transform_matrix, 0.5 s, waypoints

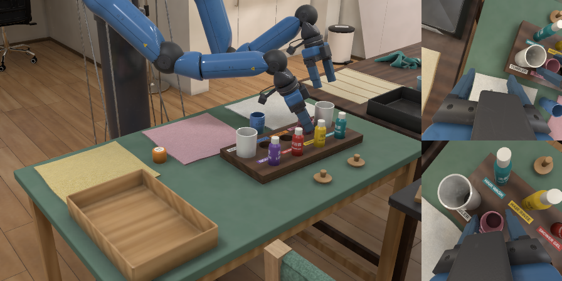R 560 277 819, 30 40 -87, 80 -61 0, 60. L 465 448 888, 42 7 -91, 17 -99 0, 74. Base. Camera 1490 -761 1458, -72 52 -46, 59 81 -1
right matrix: 0.525 0.796 0.301 0.560 0.689 -0.606 0.398 0.277 0.499 -0.001 -0.867 0.819; gripper: 0.060
left matrix: 0.894 0.165 0.416 0.465 0.151 -0.986 0.067 0.448 0.422 0.003 -0.907 0.888; gripper: 0.074
base: 0.000 0.000 0.000

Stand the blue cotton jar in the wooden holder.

right matrix: 0.525 0.796 0.301 0.556 0.689 -0.605 0.399 0.272 0.500 -0.002 -0.866 0.832
left matrix: 0.892 0.156 0.424 0.465 0.141 -0.988 0.067 0.448 0.429 0.001 -0.903 0.888
